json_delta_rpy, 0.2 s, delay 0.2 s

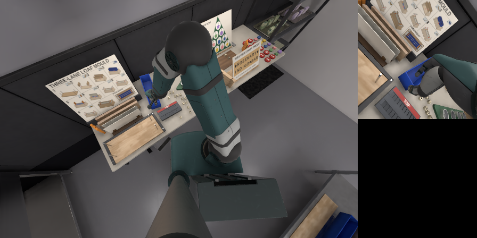R 417 324 184, -4 -5 -100, 75 66 -6, 18, tips 15 24 124, 15 70 125, 6 43 73. Base. Head -3 68. Camera -3 171 893, 37 -2 -93, -5 -100 0

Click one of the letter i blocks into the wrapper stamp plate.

{"arm": {"position": {"x": 14.4, "y": -41.7, "z": -7.9}, "rotation": {"roll": -0.2, "pitch": 0.5, "yaw": -5.8}, "grip": 0.19, "thumb": {"thumb_x": 0.1, "thumb_y": -4.4, "thumb_z": 0.5}, "index": {"index_x": -0.4, "index_y": 4.6, "index_z": 0.6}, "middle": {"middle_x": 0.1, "middle_y": -0.1, "middle_z": 1.1}}}
